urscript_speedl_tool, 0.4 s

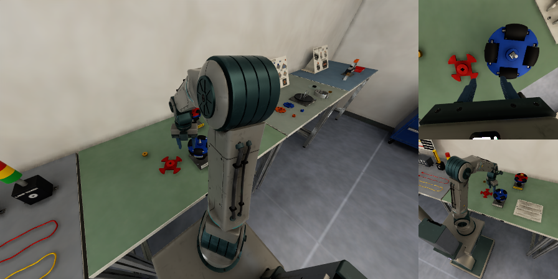R -108 486 472, -1 100 1, 100 1 3, 54. Base. Camera 633, 0 68 73, 100 0 0

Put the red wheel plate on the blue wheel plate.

speedl(in_tool([-0.001, -0.135, 0.080, -0.01, -0.01, -0.69]), a=5)
rq_move(115)
set_base([0.000, 0.000, 0.000])
